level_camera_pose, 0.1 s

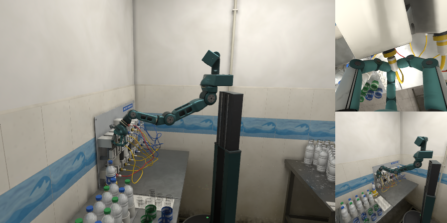R -330 530 1389, -13 99 3, 85 9 52, 8, tips 0 -9 135, 18 10 139, -7 4 135. Base. Camera 849, 0 20 98, 100 -1 0
R418632597487599503585509552008t500500500i500500500m500500500 B500500500

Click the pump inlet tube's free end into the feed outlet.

R414632598486599503585510552005t500515487i470483474m519489481
